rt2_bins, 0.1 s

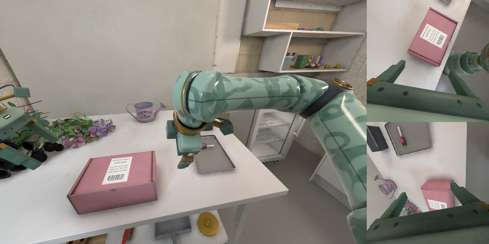R 464 -159 1121, 53 -3 -85, -82 22 -52, 110. L 596 190 1123, -1 -48 -88, -100 1 1, 110. Base. Head -24 27. Camera 168 -38 1358, 81 -37 -45, -41 -91 0

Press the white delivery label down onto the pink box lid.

1 128 128 128 128 128 128 1 128 128 128 128 128 128 0 128 128 128 128 128
